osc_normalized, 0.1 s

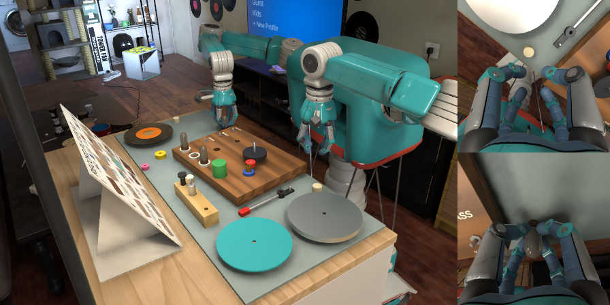R 387 -190 42, 1 -1 -100, -73 -68 0, 15, tips 0 -15 122, 14 0 122, 0 14 122, -14 0 122. L 325 240 137, 0 0 -100, 100 9 0, 32, tips 0 23 123, 22 0 123, 0 -22 123, -23 0 123. Base. Camera 823 894 584, -33 -81 -49, -91 41 -6

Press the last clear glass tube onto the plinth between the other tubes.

[0.025, 0.025, 0.068, 0.000, 0.000, 0.000, 1.00, 0.000, 0.000, 0.000, 0.000, 0.000, 0.000, 0.000, 0.000, 0.000, 0.000, 0.000, 0.000, 0.000, 0.000, 0.000, 0.000, 0.000, 0.000, 0.49, 0.000, 0.000, 0.000, 0.000, 0.000, 0.000, 0.000, 0.000, 0.000, 0.000, 0.000, 0.000, 0.000, 0.000, 0.000]
